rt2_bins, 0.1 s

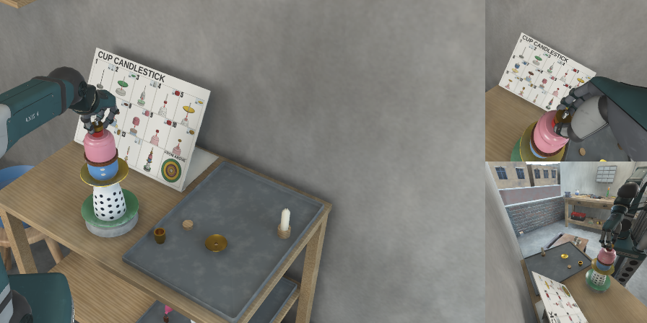R 195 466 315, -22 19 -96, 65 76 0, 19, tips 13 31 124, 26 63 126, 5 67 125. Base. Camera 422 -650 1121, 8 76 -64, 100 -9 3

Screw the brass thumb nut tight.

0 128 128 128 128 128 128 243 128 128 128 128 128 128 128 129 128 128 128 128
